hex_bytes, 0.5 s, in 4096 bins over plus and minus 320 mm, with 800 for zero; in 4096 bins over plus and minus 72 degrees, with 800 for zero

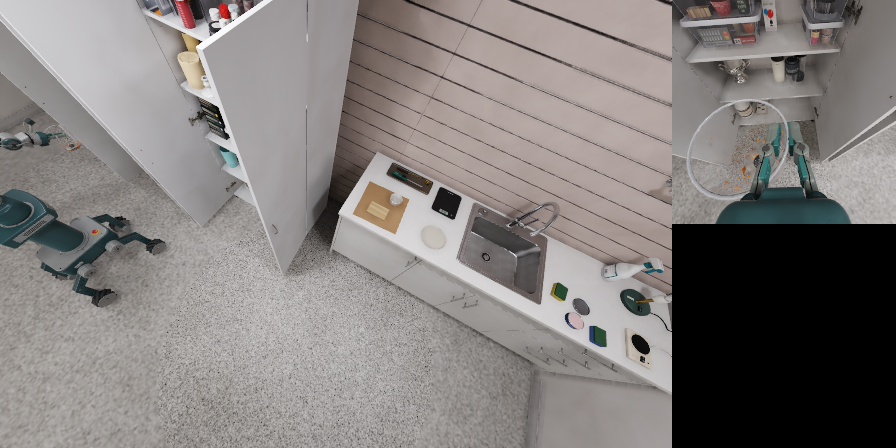R -1439 1136 1039, 46 44 77, 86 0 -51, 7. Base. Camera 1721, 10 89 44, 99 -12 0

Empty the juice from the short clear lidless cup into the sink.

8007FC802800800800FFF7727CE802
